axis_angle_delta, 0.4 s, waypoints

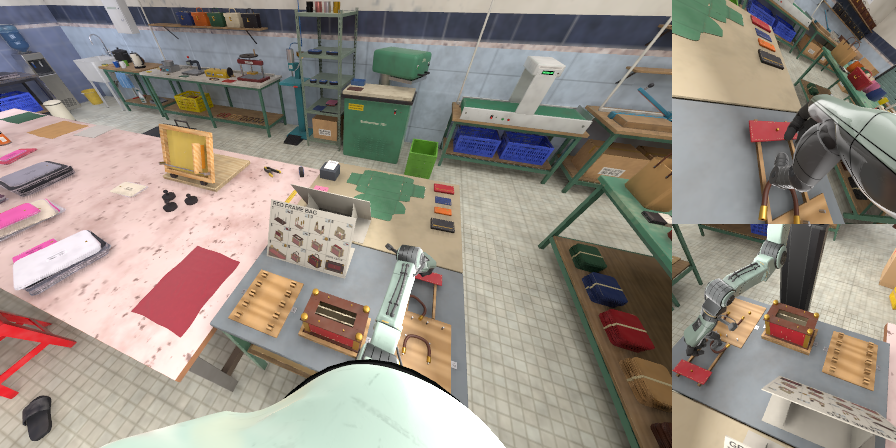R 705 -73 115, -1 0 -100, 83 -56 -1, 14, tips 22 33 129, 23 79 130, 7 52 90, -14 48 80. Base. Head 23 46. Camera 105 31 940, 64 27 -72, 39 -92 0

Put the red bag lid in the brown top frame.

position: 4.7 -3.4 -2.0; rotation: -0.28 -0.87 0.41 0.6; gripper: 1.3; thumb: 0.0 0.1 0.0; index: 0.1 -0.4 0.0; middle: 0.0 0.0 0.0; ring: 0.0 0.0 0.0
base: 0.0 0.0 0.0
head: -0.5 0.0
